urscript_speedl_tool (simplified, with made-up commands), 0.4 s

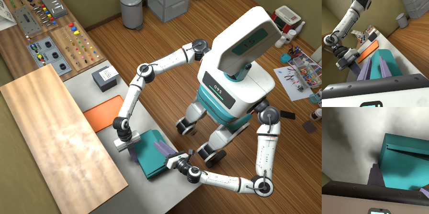R -83 1274 331, 25 86 -44, 87 1 50, 0. L 39 1201 399, -64 33 70, 73 57 39, 28. Base. Camera 2120, 4 89 46, 100 -4 0

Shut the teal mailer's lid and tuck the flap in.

right: speedl(in_tool([0.000, 0.000, 0.000, 0.00, 0.00, 0.00]), a=5)
right: rq_move(254)
left: speedl(in_tool([-0.017, 0.029, 0.008, 0.11, -0.01, 0.22]), a=5)
left: rq_move(199)
set_base([0.000, 0.000, 0.000])
